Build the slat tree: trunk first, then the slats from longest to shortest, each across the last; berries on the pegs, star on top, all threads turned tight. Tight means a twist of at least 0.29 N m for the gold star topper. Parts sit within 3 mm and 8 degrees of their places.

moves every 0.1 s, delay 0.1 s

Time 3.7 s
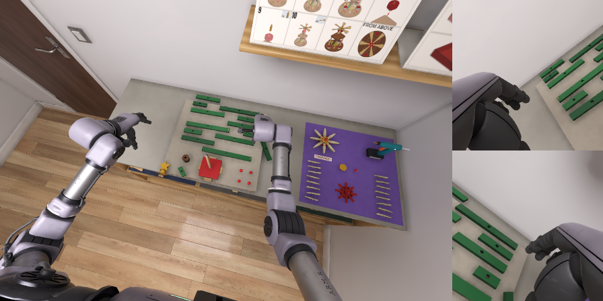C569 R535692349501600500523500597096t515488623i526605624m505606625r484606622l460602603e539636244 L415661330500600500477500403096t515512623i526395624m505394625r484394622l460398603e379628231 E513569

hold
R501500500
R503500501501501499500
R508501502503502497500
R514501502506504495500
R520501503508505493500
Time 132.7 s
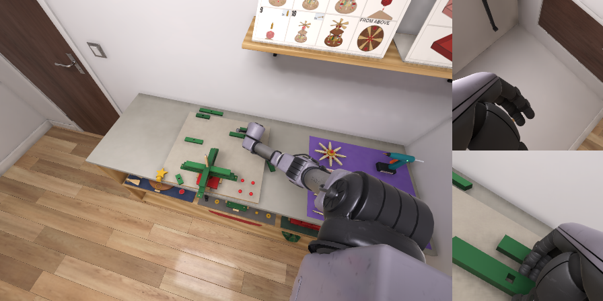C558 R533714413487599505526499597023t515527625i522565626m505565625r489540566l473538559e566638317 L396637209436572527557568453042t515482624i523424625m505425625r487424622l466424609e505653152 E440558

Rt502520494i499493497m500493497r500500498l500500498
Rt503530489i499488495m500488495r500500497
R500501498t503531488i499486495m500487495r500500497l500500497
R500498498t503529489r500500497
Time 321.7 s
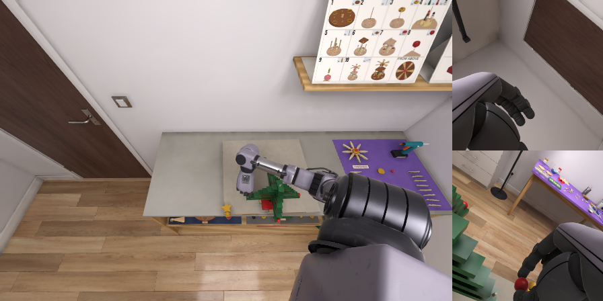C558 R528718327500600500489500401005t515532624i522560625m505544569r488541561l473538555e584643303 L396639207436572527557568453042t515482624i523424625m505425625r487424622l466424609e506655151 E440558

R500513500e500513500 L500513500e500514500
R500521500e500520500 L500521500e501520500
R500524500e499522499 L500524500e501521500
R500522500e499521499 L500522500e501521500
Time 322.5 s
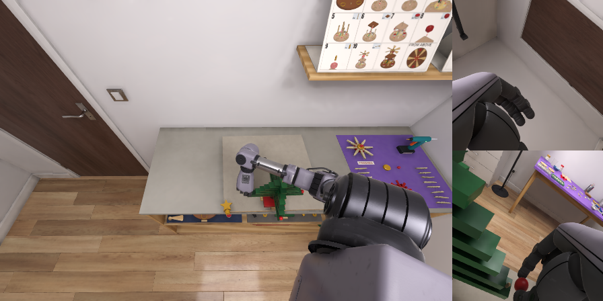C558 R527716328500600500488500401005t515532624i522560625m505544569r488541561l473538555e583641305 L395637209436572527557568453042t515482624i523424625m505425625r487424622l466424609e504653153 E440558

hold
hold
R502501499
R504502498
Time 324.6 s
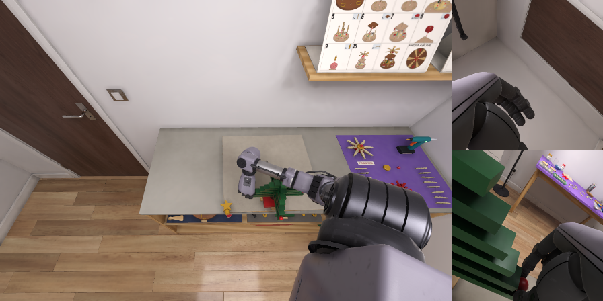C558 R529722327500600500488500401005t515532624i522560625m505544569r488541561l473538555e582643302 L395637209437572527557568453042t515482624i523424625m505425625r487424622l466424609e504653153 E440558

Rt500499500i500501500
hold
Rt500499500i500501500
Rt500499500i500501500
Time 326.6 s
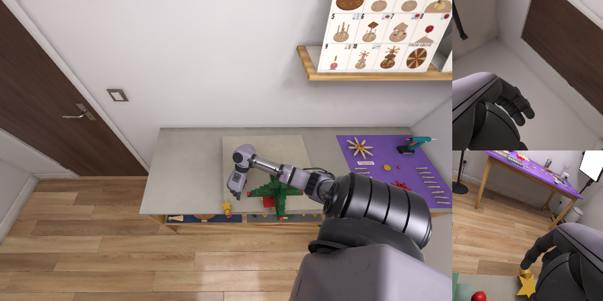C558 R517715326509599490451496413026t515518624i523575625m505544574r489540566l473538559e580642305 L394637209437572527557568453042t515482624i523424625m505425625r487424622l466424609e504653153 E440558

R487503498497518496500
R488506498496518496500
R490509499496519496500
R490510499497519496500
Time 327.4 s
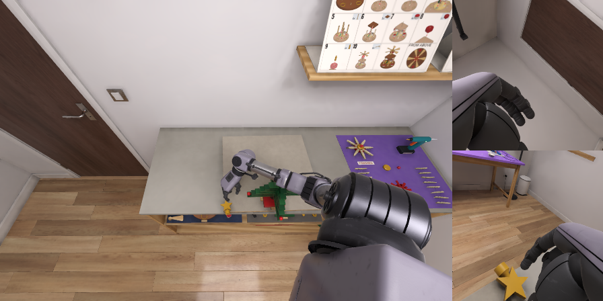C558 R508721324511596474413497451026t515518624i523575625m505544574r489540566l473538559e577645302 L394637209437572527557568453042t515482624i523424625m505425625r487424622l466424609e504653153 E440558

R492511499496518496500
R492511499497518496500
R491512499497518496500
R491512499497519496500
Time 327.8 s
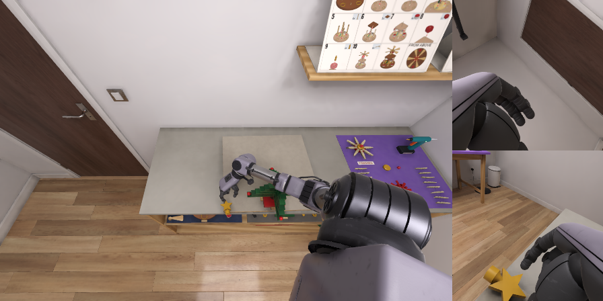C558 R504726323509594466403501476026t515518624i523575625m505544574r489540566l473538559e576646299 L395637209437572527557568453042t515482624i523424625m505425625r487424622l466424609e504653153 E440558

R492510499497518496500
R494509499497514496500
R495506499498509498500
R497503500500505499500
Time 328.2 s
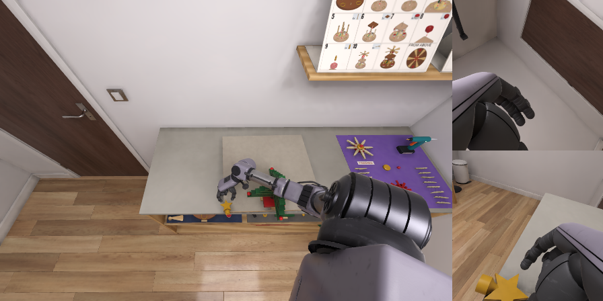C558 R501730323506591460400506499026t515518624i523575625m505544574r489540566l473538559e574648295 L394637209437572527557567453042t515482624i523424625m505425625r487424622l466424609e504653153 E440558

hold
R500500500
hold
R500500500
R500503495
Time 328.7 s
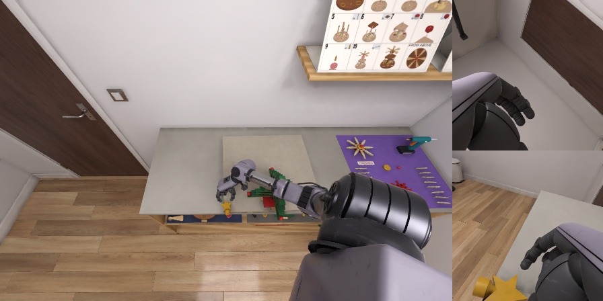C558 R500731323505591460400507502026t515518624i523575625m505544574r489540566l473538559e574649295 L395637209437572527557568453042t515482624i523424625m505425625r487424622l466424609e504653153 E440558

R501506490
R501512488500499500500
R502517489
R501518491
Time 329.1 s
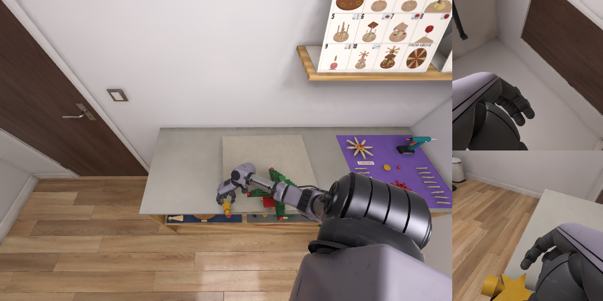C558 R501734319506591460400507501026t515518624i523575625m505544574r489540566l473538559e573649292 L395637209437572527557567453042t515482624i523424625m505425625r487424622l466424609e504653153 E440558

R501516493
R500511495
R500506497
hold
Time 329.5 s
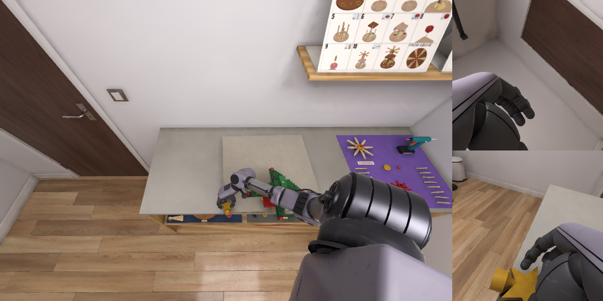C558 R501740316506591460400507501026t515518624i523575625m505544574r489540566l473538559e570651290 L394637209437572527557568453042t515482624i523424625m505425625r487424622l466424609e504653153 E440558

hold
R500500500t500502500i500499500
Rt500505500i499496500
hold
Rt500504500i499496500
Rt500503500i499496500
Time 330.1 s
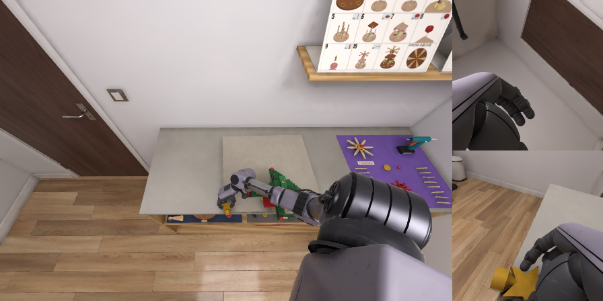C558 R501740316506591460400507501021t515522624i523572625m505544574r489540566l473538559e570651290 L395637209437572527557567453042t515482624i523424625m505425625r487424622l466424609e504653153 E440558

Rt500503500i499496500
Rt500503500i499496500
Rt500499500i500501500
Rt501514497i499487496m500500499r500500499l500500499
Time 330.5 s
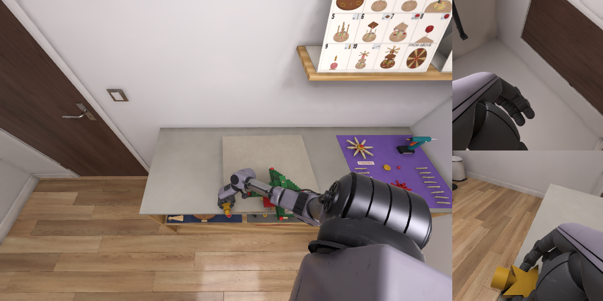C558 R501740316506591460400507501016t515525624i522568626m505544574r489540566l473538559e570651290 L395637209437572527557567453042t515482624i523424625m505425625r487424622l466424609e504653153 E440558

Rt503527491i498474490m500500497r500500497l500500497
Rt504536485i497465483
R500497500t505536484m500500497r500500497l500500498
R500493501t507537484i497464482m500500497r500500497l500500498
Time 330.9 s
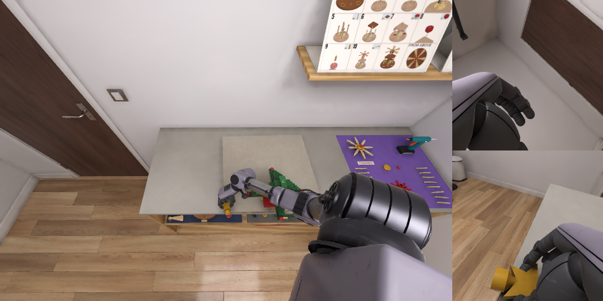C558 R501740316506591460400507501012t513528624i522565625m505544571r489540563l473538557e570651290 L395637209437572527557567453042t515482624i523424625m505425625r487424622l466424609e504653153 E440558

R500486503t510538483i497462480m500500497l500500498
R499480506t512538482i497462479m500500497r500500497l500500498
R499481507m500500497l500501498
R499487505m500500497r500501497l500501498
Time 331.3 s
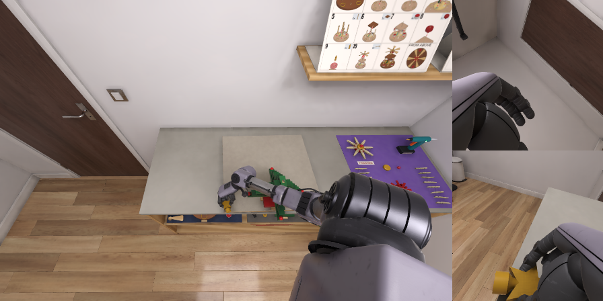C558 R501735317506591460400507501011t510529623i522565625m505544567r489540560l473538554e573650290 L395637209437572527557567453042t515482624i523424625m505425625r487424622l466424609e504653153 E440558

hold
Rm500501498r500501498l500501498
R500500500
hold
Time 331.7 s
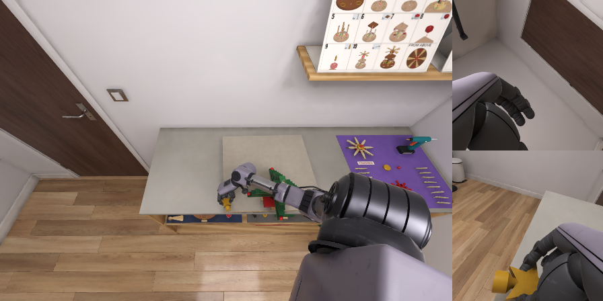C558 R501732319506591460400507501011t511529623i522565625m505545564r488542556l472539551e575649291 L395637209437572527557567453042t515482624i523424625m505425625r487424622l466424609e504653153 E440558

R499498501t512539481m500500499r500501499l500501500
R495489501502498503500
R490478503504496506500
R485465506506493509500
R481456508508491511500
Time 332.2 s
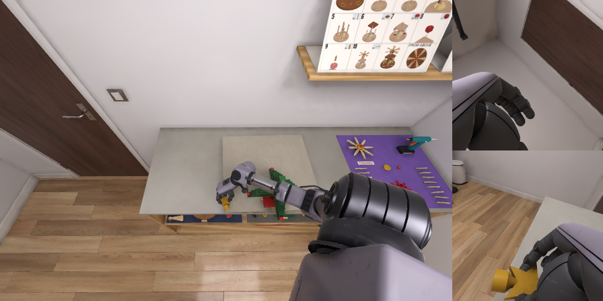C558 R498727319503593463400503498011t512529623i522565625m505545563r488543556l472540551e577649292 L395637209437572527557567453042t515482624i523424625m505425625r487424622l466424609e504653153 E440558

R479452508508490513500
R478451507508490513500
R479452508508490513500
R479452508508490513500
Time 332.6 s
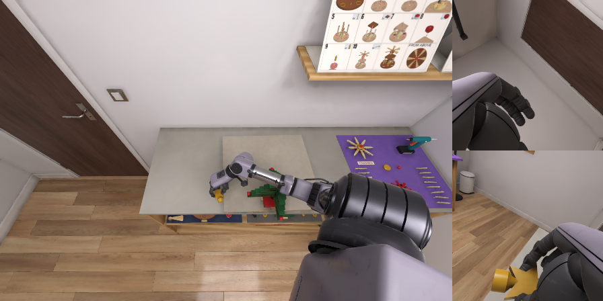C558 R489708323491596474402487484012t512529623i522565625m505545563r488543556l472540551e581645297 L395637210437572527557568453042t515482624i523424625m505425625r487424622l466424609e504653152 E440558

R479453508508491513500
R478452508509491513500t512539481
R479453508509490513500
R479453508508490513500
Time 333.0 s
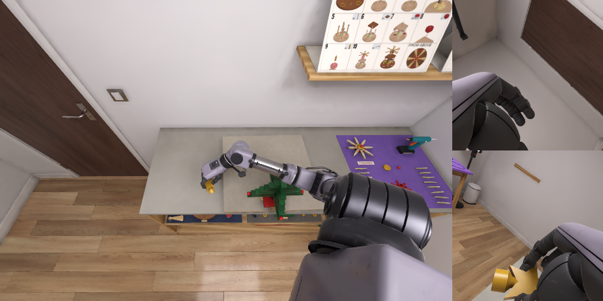C558 R480687327476596484410472468012t513528624i522565625m505545563r488543556l472540551e583640306 L395637209437572527557568453042t515482624i523424625m505425625r487424622l466424609e504653152 E440558

R479453508508491513500
R479454508508491512500
R483462507507492510500
R488473505505494508500
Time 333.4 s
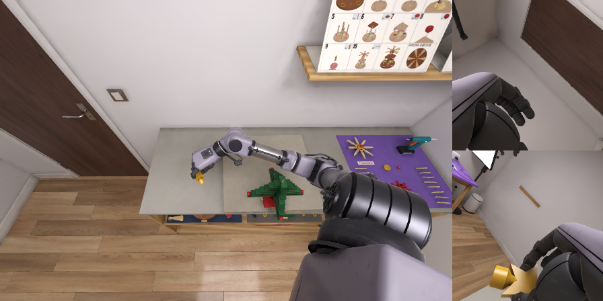C558 R470667330461591492421462451012t516528624i522565625m505545563r488543556l472540551e581635316 L395637209437572527557568453042t515482624i523424625m505425625r487424622l466424609e504653152 E440558

R494486502
R498496501
hold
hold
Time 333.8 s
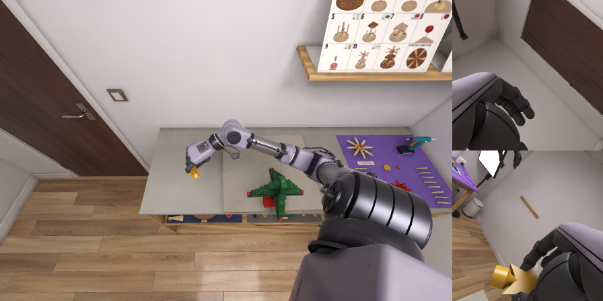C558 R467660332455589494427459446012t516528624i522565625m505545563r488543556l472540551e579633319 L395637209437572527557568453042t515482624i523424625m505425625r487424622l466424609e504653153 E440558

B499500500
B495498498
B486496495
B476494491
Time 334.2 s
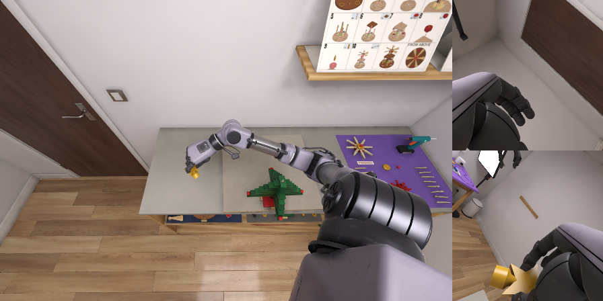C558 R468660332454589493427459446012t516528624i522565625m505545563r488543556l472540551e579633319 L395637210437572527557568453042t515482624i523424625m505425625r487424622l466424609e504653153 E440558

B466492487
B458490483
B450488481
Rt507540481 B443486478
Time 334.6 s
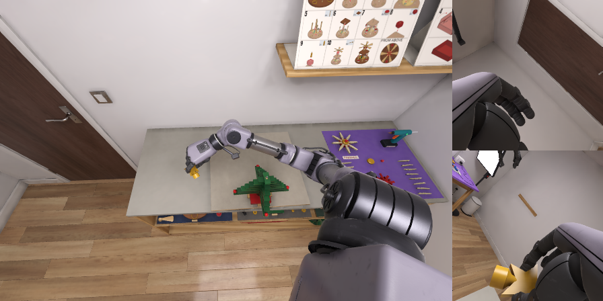C558 R468664331455589493427459446012t516528624i522565625m505545563r488543556l472540551e578637320 L396641209436572527557568453042t515482624i523424625m505425625r487424622l466424609e504658152 E440558

B439485476
B435484474
B432484474
B432484474
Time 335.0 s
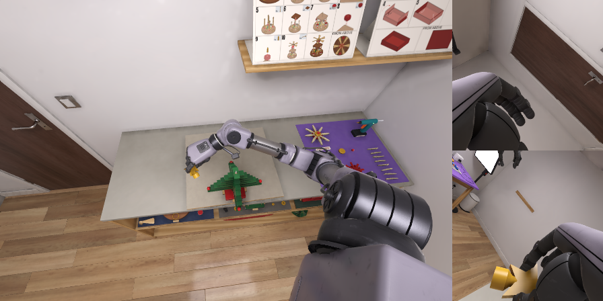C557 R473660330455589494426459447012t514528624i522565625m505545563r488543556l472540551e580633317 L398637209437572528556567452042t515482624i523424625m505425625r487424622l466424609e503654151 E440558

B433484474
B435484474
B439486476
B444487478
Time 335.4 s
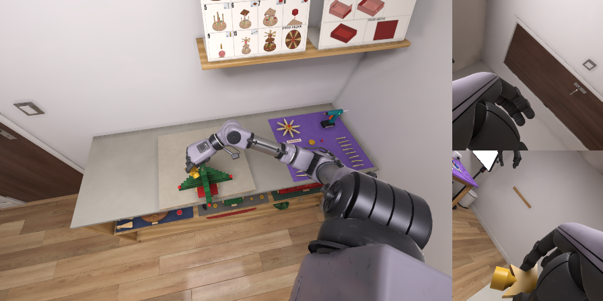C558 R467661329455589494426459446012t514528624i522565625m505545563r488543556l472540551e575634317 L394638207437572528557567452042t515482624i523424625m505425625r487424622l466424609e500654150 E440558

B451488481
B459490484
B469492488
B477494491
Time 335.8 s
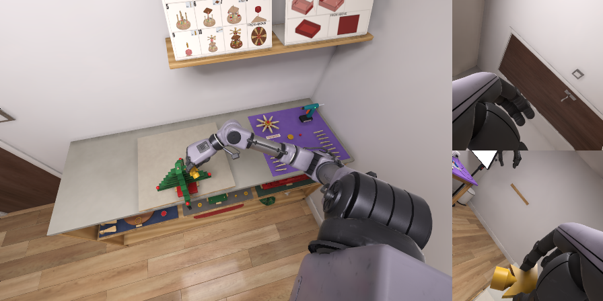C557 R471660332455589493427459446012t514528624i522565625m505545563r488543556l472540551e581633320 L399637209437572527557568453042t515482624i523424625m505425625r487424622l466424609e507653153 E440558

B488497495
hold
hold
hold
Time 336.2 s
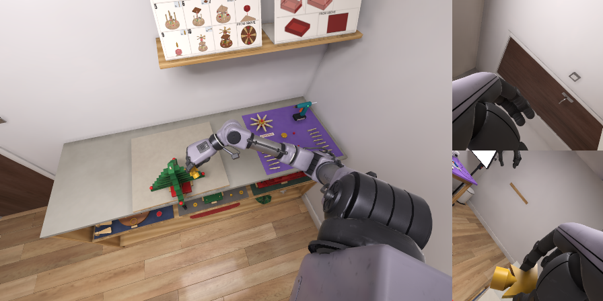C558 R461659332455589493427459446012t514528624i522565625m505545563r488543556l472540551e574633320 L389637210436572527557568453042t515482624i523424625m505425625r487424622l466424609e498653153 E440558

hold
hold
R496502502503499503500
R492504504506498506500
R487506505509497510500
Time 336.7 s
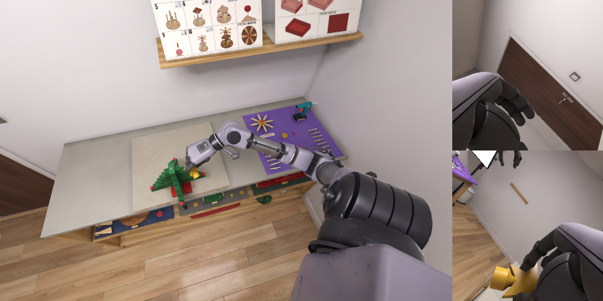C558 R461660333453588494428458445012t514528624i522565625m505545563r488543556l472540551e574633320 L389637210437572527557568453042t515482624i523424625m505425625r487424622l466424609e498653153 E440558

R483507507511496513500
R482508508512496514500
R482509508512496513500
R482509508512496513500
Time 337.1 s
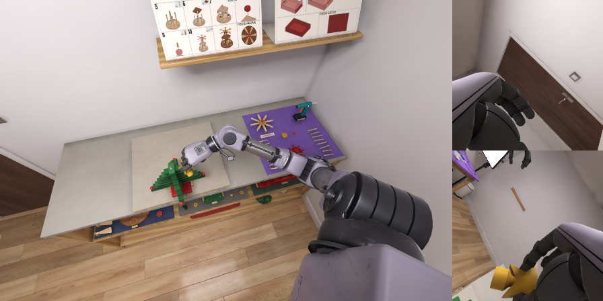C558 R454662336439579504439456434012t514528624i522565625m505545563r488543556l472540551e569637316 L389637210436572527557568453042t515482624i523424625m505425625r487424622l466424609e499653153 E440558

R482509509512496514500
R482509509512496514500
R481509509512496514500
R481509509512496513500
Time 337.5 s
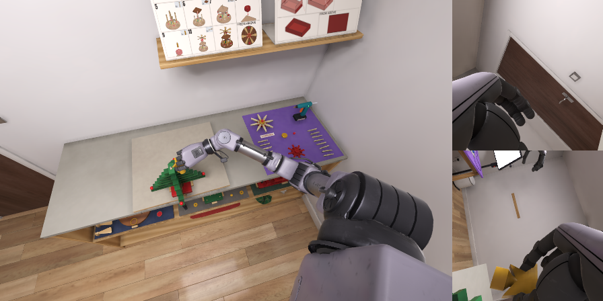C558 R446666340424564512452457424012t514528624i522565625m505545563r488543556l472540551e562641313 L389637210436572527557568453042t515482624i523424625m505425625r487424622l466424609e499653153 E440558

R482510509512496513500
R482510509512496513500
R482509509512496514500
R485507507510497511500
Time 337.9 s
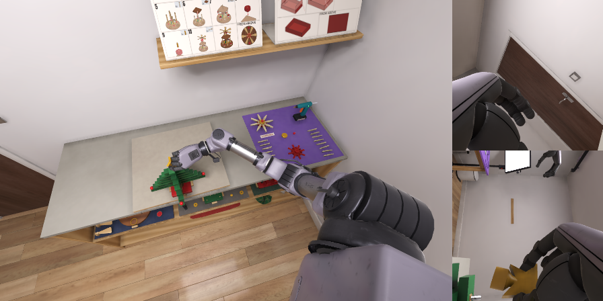C558 R437669344412545517464463414012t514528624i522565625m505545563r488543556l472540551e552642313 L389637210436572527557568453042t515482624i523424625m505425625r487424622l466424609e499653153 E440558

R489505506508498508500
R494503503505499504500
hold
hold
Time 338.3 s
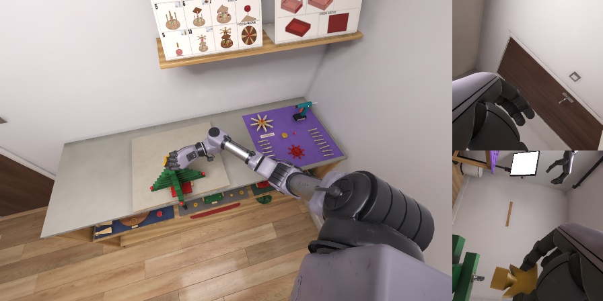C558 R432671346407532518472469409012t514528624i522565625m505545563r488543556l472540551e545642313 L389637210436572527557568453042t515482624i523424625m505425625r487424622l466424609e499653153 E440558

hold
R500501500503500500500
R501503499506500499500
R501504499507500499500
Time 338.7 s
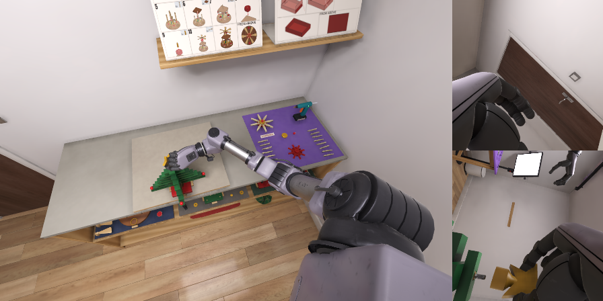C558 R432671346407531519472472408012t514528624i522565625m505545563r488543556l472540551e545642313 L389637210437572527557568453042t515482624i523424625m505425625r487424622l466424609e498653153 E440558

R500504499507500499500
hold
hold
hold
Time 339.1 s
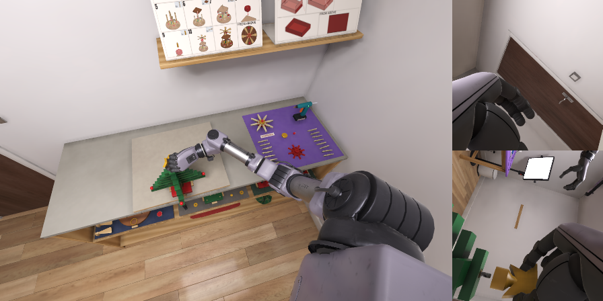C558 R432672346407531522471480406012t514528624i522565625m505545563r488543556l472540551e546643312 L389637210437572527557567453042t515482624i523424625m505425625r487424622l466424609e498653153 E440558

R501501500
R500502500
R500503500
R500504500
R500505500
